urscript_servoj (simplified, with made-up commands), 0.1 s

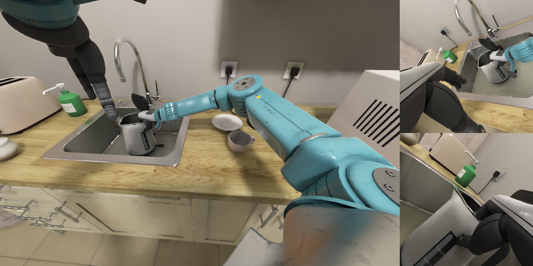R joints 107 35 -119 73 43 -10 69, 744 -191 -9, 36 21 -91, 86 29 41, 0, tips 15 41 123, 17 55 122, 3 52 125. L joints 124 -5 -63 83 69 -115 79, 469 -72 276, 0 0 -100, -100 0 0, 96, tips 15 12 123, 21 -106 124, 4 -106 125. Torso joints 216. Camera 174 -57 386, 59 -51 -63, -66 -76 0
right: servoj([1.8748, 0.6173, -2.0820, 1.2654, 0.7525, -0.1823, 1.2092])
right: rq_move(255)
right: set_thumb([0.015, 0.041, 0.123])
right: set_index([0.017, 0.055, 0.122])
right: set_middle([0.003, 0.052, 0.125])
left: servoj([2.1588, -0.0797, -1.1021, 1.4475, 1.2123, -2.0026, 1.3842])
left: rq_move(0)
left: set_thumb([0.015, 0.012, 0.123])
left: set_index([0.021, -0.106, 0.124])
left: set_middle([0.004, -0.106, 0.125])
set_torso([0.216])

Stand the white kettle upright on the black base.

right: servoj([1.8754, 0.6544, -2.0208, 1.3026, 0.7159, -0.1992, 1.2126])
right: set_thumb([0.020, 0.078, 0.100])
right: set_index([0.020, 0.039, 0.115])
right: set_middle([0.005, 0.037, 0.115])
left: servoj([2.1576, -0.0798, -1.1021, 1.4523, 1.2127, -2.0041, 1.3884])
